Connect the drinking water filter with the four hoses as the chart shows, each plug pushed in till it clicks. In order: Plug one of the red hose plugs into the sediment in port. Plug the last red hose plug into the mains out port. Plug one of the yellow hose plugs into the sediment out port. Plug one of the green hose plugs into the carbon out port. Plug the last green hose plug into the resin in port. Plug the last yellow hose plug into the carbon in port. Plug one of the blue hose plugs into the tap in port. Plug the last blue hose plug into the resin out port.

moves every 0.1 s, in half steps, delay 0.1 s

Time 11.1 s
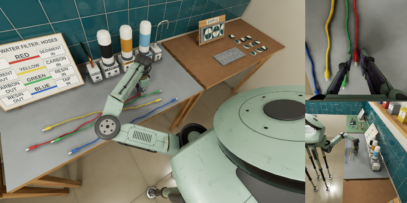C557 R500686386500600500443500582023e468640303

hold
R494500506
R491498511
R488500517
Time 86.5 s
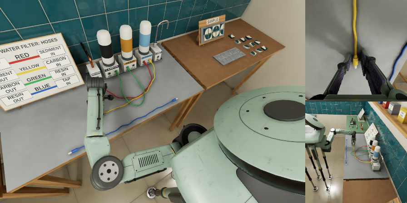C557 R441688342485598490552499415024e475633262

hold
R500504503
hold
hold
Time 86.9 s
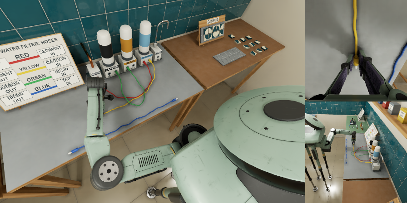C557 R441689342485598490552499415014e475633262

hold
hold
R500484503501502499500
R500464503501506499500
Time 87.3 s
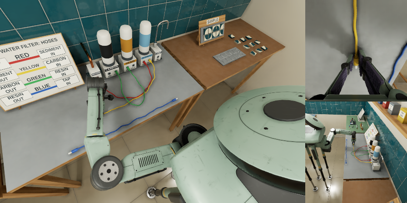C557 R441689342485598490552499415013e475633262

R499446501500516500500
R499440499500528500500e510476496
R500432503500536500500e510474499
R503426509500540500500e508474503
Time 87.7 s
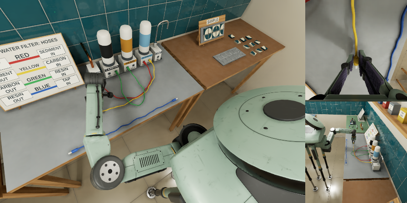C557 R441679342485599492543499410013e477630261

R505428520500540500500e504478513
R509434533500540500500e500480523
R515450550500540500500e492486538
R520462561500542500500e489490544
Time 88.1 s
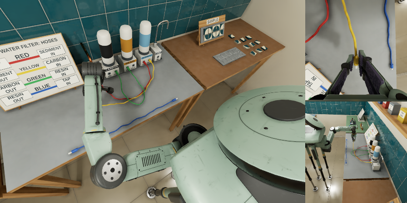C557 R441667345483599497519500402013e478625264

R523480570500542500500e486496549
R523492573500542500500e485502551
R521502574500540500500e485506551
R523504575500540500500
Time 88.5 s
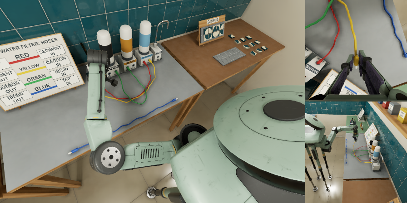C557 R446660359483599502486499401013e475624273

R524504574501540501500
R525504575503542500500
R524506574501540499500
R521506574500540500500e493508556
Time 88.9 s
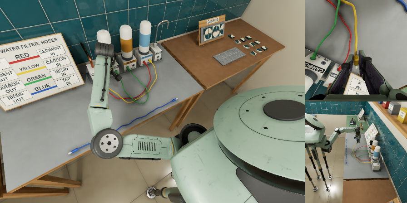C557 R450660373484599506462499407013e472626285

R521510574500540500500e496508557
R520514573501540501500e496512554
R513528568503540500500e493522554
R507538565503542500500e493528548
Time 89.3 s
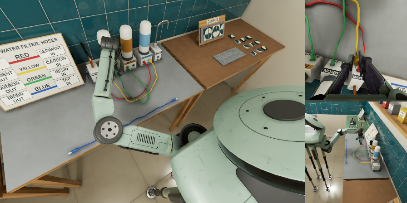C557 R456663389487599510435500424013e471628297

R496550551500536500500e494532534
R489556538500528500500
R484556529500516500500
R484548527
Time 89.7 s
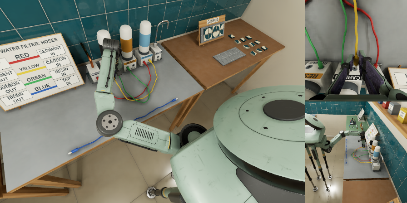C557 R456672401491599513418500443013e470634305

R487532521
R490516515501500501500
R493504507
R497500503
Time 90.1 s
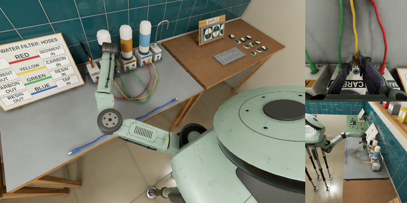C557 R453679405491599514416500446013e470639309

hold
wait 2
R499500501
R497498506
R494498508
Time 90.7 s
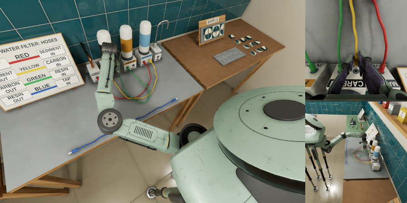C557 R452679405491599514416500446013e470639309

R493498510
R493500510
R494500511
R494500511
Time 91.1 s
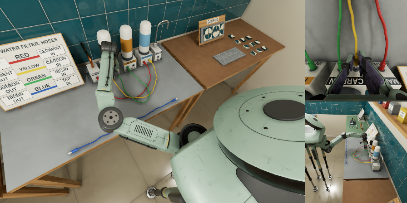C557 R451679407491599514416500446013e470639312

R494500511
R493500510
R491498511
R493500513
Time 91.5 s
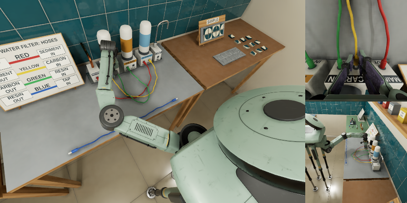C557 R450679409491599514416500446013e471639314

R491500514
R493500513
R490500515
R488500517e504494507
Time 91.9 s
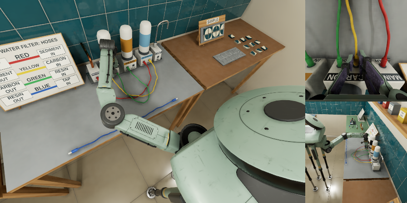C557 R449679411491599513416500446013e471639317

R488500517
R491500514
hold
R491500514
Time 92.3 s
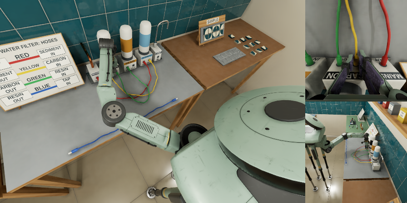C557 R448679412492599512416500446013e472639318

hold
hold
R496500507
R500500500507500504516
hold
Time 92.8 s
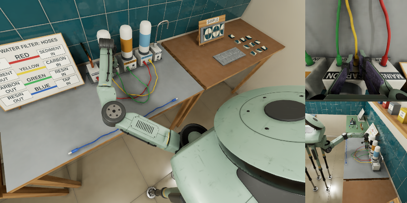C557 R448679412492599512416500446013e472639318

hold
hold
hold
hold
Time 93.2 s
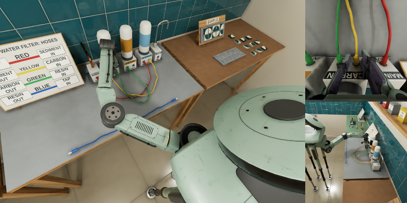C557 R448679412490598515416500446029e471639316

hold
hold
R510486487
R522470474499502499500
R536460462500510500500
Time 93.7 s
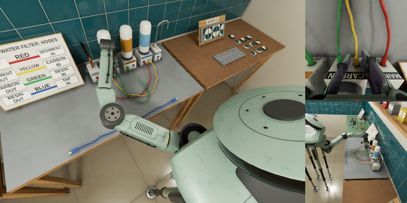C557 R450677410490598515416500446029e471639315

R550462460500520500500e497480453
R567470460500530500500e497484453
R581478463499538499500e497492459
R588490468499540499500e495502466
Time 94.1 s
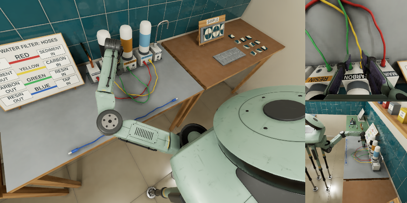C557 R461670402492598517409500460029e470635306

R592498472499542499500e495508472
R594502473499542499500e496508479
R595504475499542499500e496512487
R594504476499542499500e497508491
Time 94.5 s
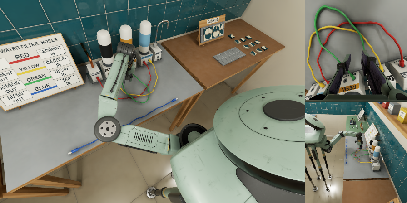C557 R480670396497598518401499487029e469636300

R592504475499542496500
R595502475500542497500
R595504475499542499500
R598504475499542499500e500506514
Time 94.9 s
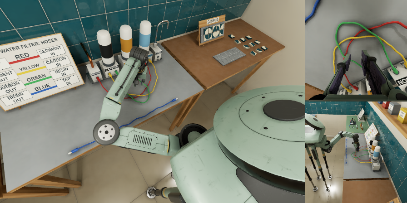C557 R496670391502598518401500513029e468638298

R595504475499542499500e500504514
R592502475499542499500e500506520
R592502475499542499500e500508525
R595504475499542499500e502506534
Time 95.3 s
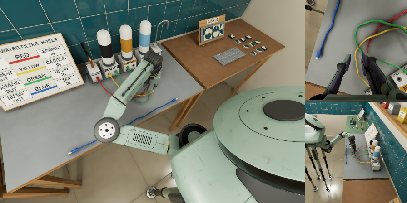C557 R515671386507598516409499541029e468639301

R595504475499542499500e504504538
R594502473499542499500e506502544
R590502475500540497500e509502547
R585502476500536497500e509498544
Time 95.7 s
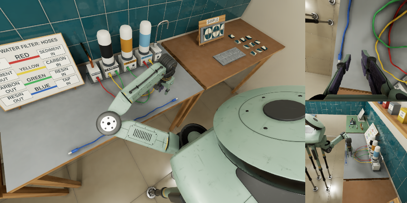C557 R534671380511599513425500566029e469639309

R575502480499532499500
R557502484499526499500
R543502489500520500500
R521502493
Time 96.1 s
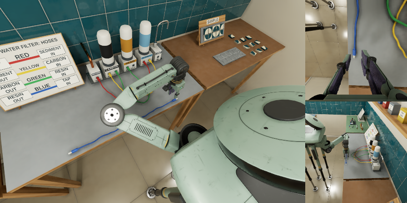C557 R550672376514599510442500581029e472638318

R509500497
hold
hold
hold
R500514500
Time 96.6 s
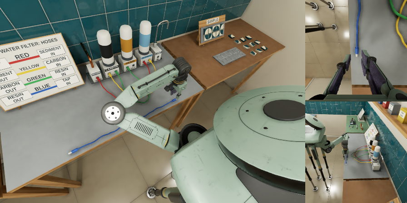C557 R553672375514598510445500584029e473638320

R500530503
R500548503499502499500
R500556503
R500556503e493526496
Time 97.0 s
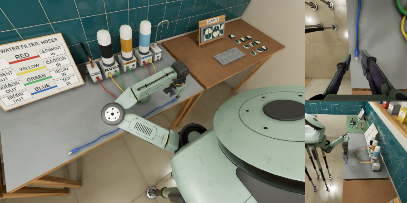C557 R553679375515598509446501584029e472642320

R500548503
R500534500
R500522500
R500512500
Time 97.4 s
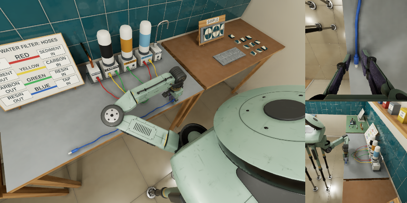C557 R553688376515598509446501584029e471647320

R500506500
R500506500500500500470
hold
hold
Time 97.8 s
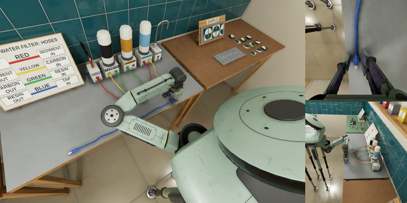C557 R552688376515598509446500584029e471647320

hold
hold
hold
hold
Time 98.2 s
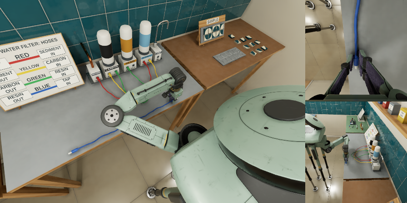C557 R552689376515598510446500584014e471647320

hold
hold
hold
R503484497
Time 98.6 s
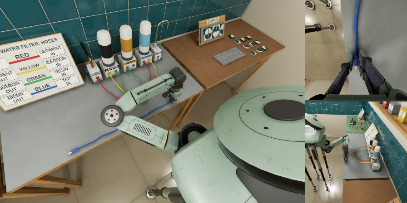C557 R552689376515598510446500584013e471647320

R503462497499496499500
R500442500500486500500
R499434501500476500500e507450493
R498424507500468500500e513436493
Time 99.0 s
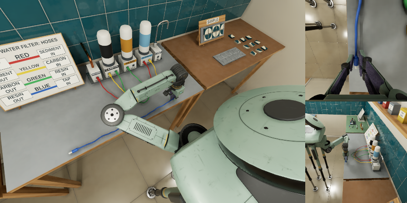C557 R553682375515598510443500582013e471644320

R498420513500464500500e516436496
R495424530500462500500e521438505
R492436549500460500500e525442515
R490454568500460500500e528448523
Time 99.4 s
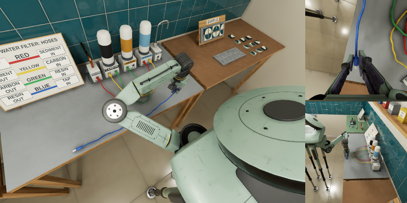C557 R552665380511598514422500563013e474631319

R489474578500462500500e526464533
R487490582500462500500e523494550
R487498587500462500500e522506557
R487504587501462501500
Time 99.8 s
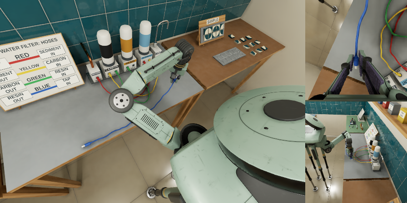C557 R550660396508599515408501539013e480624326

R487504587501460501500
R487504585503460500500
R487506585503462500500e529514556
R487506587501462501500e533516560
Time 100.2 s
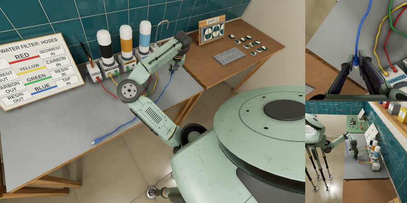C557 R547660413503599516401501512013e486623337

R487506587501462501500
R487504587501460501500
R487506585501460501500
R486510586501460501500
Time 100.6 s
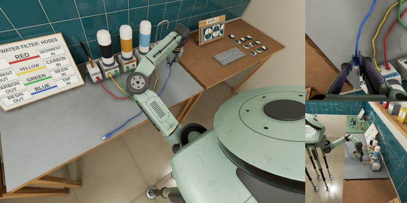C557 R545661431499599516401501485013e494624349

R486516586501462501500e553502549
R484526579501462501500e549508545
R483538575503462503500e547518546
R480556560501470501500e530526535
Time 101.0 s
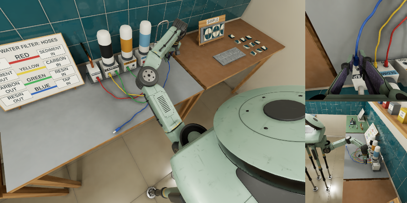C557 R542664448494599514409500459013e505625359

R479566548501478501500
R480562534503488500500
R483552528
R485532522
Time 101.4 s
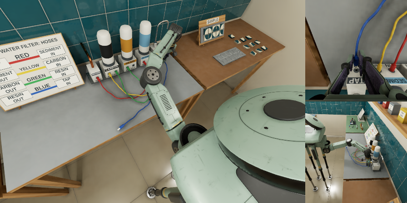C557 R539675456491599514415500447013e510631365

R488516517
hold
hold
hold
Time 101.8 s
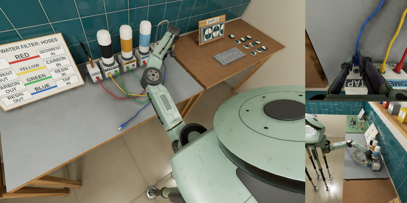C557 R536679460492599515415501447013e511634367

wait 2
R499500501
R496500504499498501500
R494500508
R494500508
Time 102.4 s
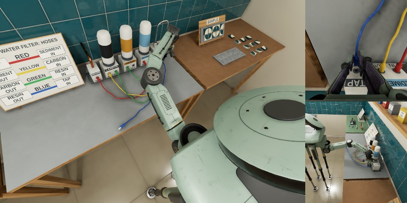C557 R536679460491599515415501447013e511634367

R493500510
R493500510501500501500
R494500511
R496500510
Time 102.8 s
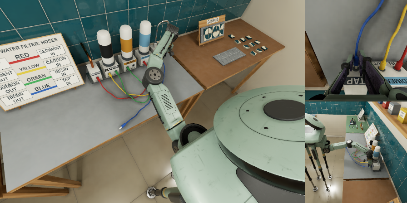C557 R535679462491599514416500446013e513634368

R493500510
R491500511
R491502514
R491502514
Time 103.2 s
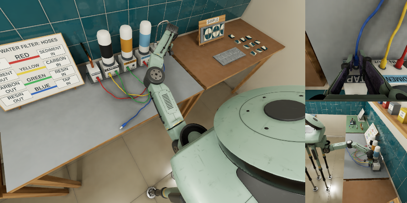C557 R534679463490599514416499446013e515635369

R491502514
R488502517
R487502518
R488502517
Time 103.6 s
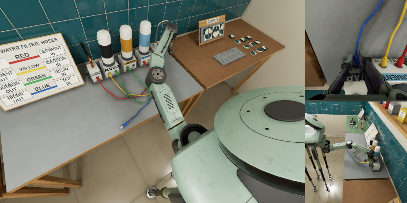C557 R533679464491599513416499446013e517636371

hold
hold
hold
hold
R496502507
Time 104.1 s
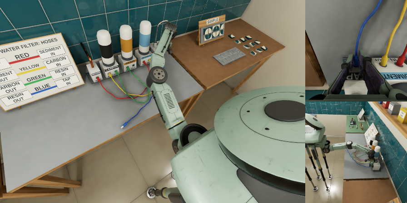C557 R533679465491599512416499446013e518636371

R499502501504500501516
R500502500
hold
R501498499
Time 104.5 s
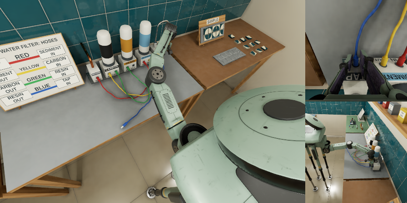C557 R533680465491599513416499446024e517636371

hold
hold
hold
hold
R507486487e492484489
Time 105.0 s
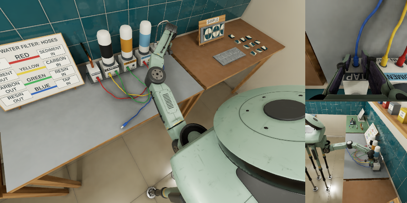C557 R533679465490599514416499446029e516636370

R515470472
R514458448500494500500
R507460429500484500500
R492470414500472500500e437466441
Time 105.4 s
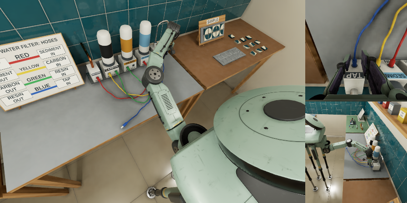C557 R535673458490598514417500444029e512631367

R478482405499464499500e433468431
R465492400499460499500e433474428
R459498400499458499500e438480427
R458502402499458499500e442482425
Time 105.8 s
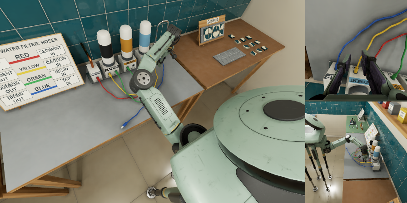C557 R530670439486598512434500425029e499625354

R457504400497458497500e448482423
R457504400497458497500e448500425
R457504400497458500500e449518433
R457504400497456500500e452512424
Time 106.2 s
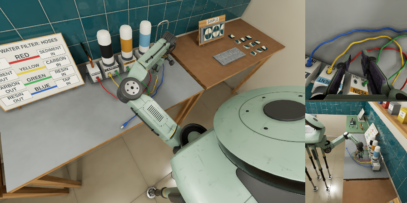C557 R522670421485598509455501411029e487622338

R457502403499458499500
R457502403499458499500
R457502403499458499500
R457504400497456500500e479490406
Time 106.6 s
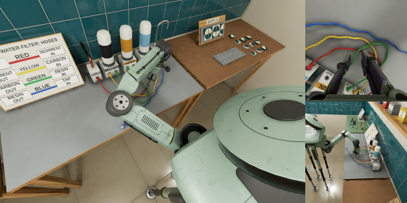C557 R512671399483598504486501401029e478623322

R457502400497458500500e483490405
R458502402497458500500e489490402
R459502403499458499500
R457504400499458499500
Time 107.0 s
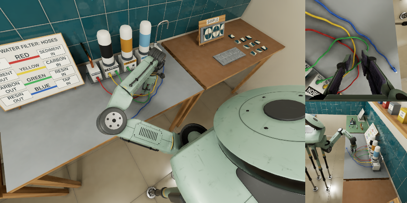C557 R504672379483598498516501401029e474622302

R457502403499458499500
R457504403499458499500
R458502402499458499500e517502397
R459502403497458500500
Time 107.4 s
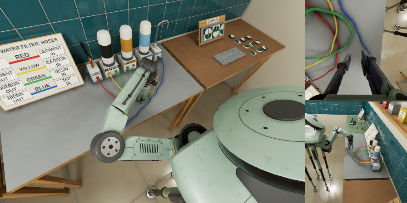C557 R495672359485599494544501410029e474623281

R458502404497458500500e536490399
R463504413499462499500e540492409
R466502422500468500500e538498419
R474500439499474501500
